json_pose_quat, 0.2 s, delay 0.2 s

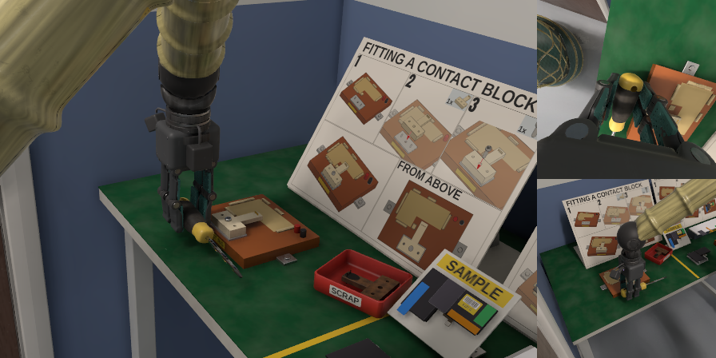R 688 -94 50, 2 6 -100, 94 -33 0, 33. Base. Camera 48 -749 529, 72 56 -42, 63 -78 4
{"arm": {"position": [0.688, -0.094, 0.050], "rotation": [0.017, -0.816, -0.578, -0.026], "gripper": 0.033}, "base": [0.000, 0.000, 0.000]}

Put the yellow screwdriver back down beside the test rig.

{"arm": {"position": [0.687, -0.092, 0.022], "rotation": [0.016, -0.818, -0.575, -0.021], "gripper": 0.023}}
